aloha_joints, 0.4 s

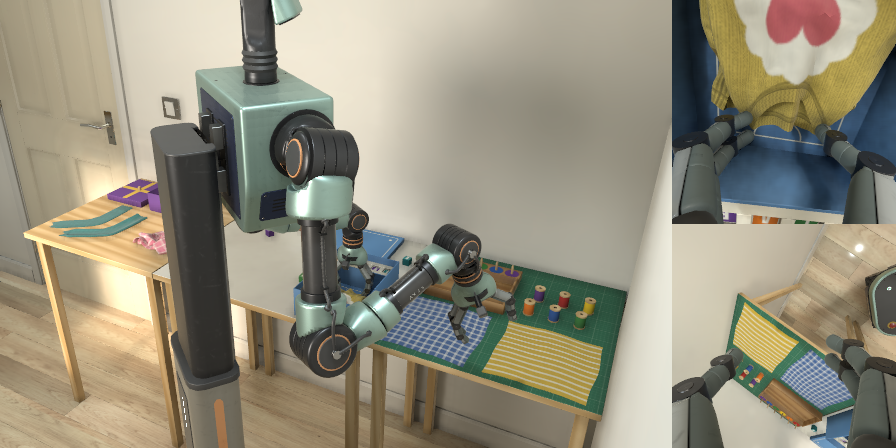R joints -11 12 128 10 -90 -153, 434 -269 1049, 42 0 -91, -85 34 -40, 92, tips 0 -55 146, 12 54 147, -12 54 147. L joints 0 9 79 9 -79 -47, 401 303 825, -1 0 -100, -70 72 1, 68, tips 0 43 146, 12 -42 146, -12 -42 147. Torso joints 916. Base. Camera -313 -1114 1819, 38 81 -44, 91 -42 0
[-0.008, 0.159, 1.385, 0.160, -1.383, -0.827, 0.54, 0.000, 0.043, 0.146, 0.012, -0.042, 0.146, -0.012, -0.042, 0.147, -0.199, 0.214, 2.229, 0.174, -1.579, -2.666, 0.73, 0.000, -0.055, 0.146, 0.012, 0.054, 0.147, -0.012, 0.054, 0.147, 0.916, 0.000, 0.000, 0.000]

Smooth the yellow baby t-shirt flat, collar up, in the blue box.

[-0.002, 0.157, 1.360, 0.158, -1.365, -0.831, 0.54, 0.000, 0.044, 0.146, 0.012, -0.043, 0.146, -0.012, -0.042, 0.147, -0.198, 0.212, 2.228, 0.173, -1.580, -2.668, 0.73, 0.000, -0.055, 0.146, 0.012, 0.054, 0.147, -0.012, 0.054, 0.147, 0.916, 0.000, 0.000, 0.000]
